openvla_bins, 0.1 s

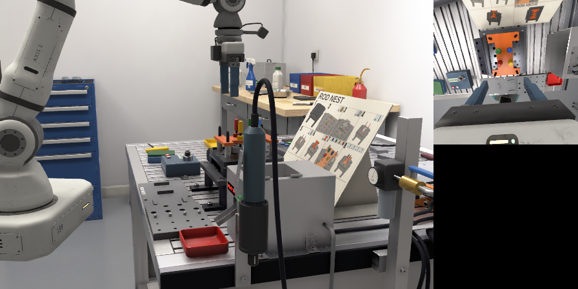R 32 -139 1145, 1 98 21, 24 20 -95, 79. Camera 1190, -1 -98 -21

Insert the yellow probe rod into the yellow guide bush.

128 128 128 128 128 128 209
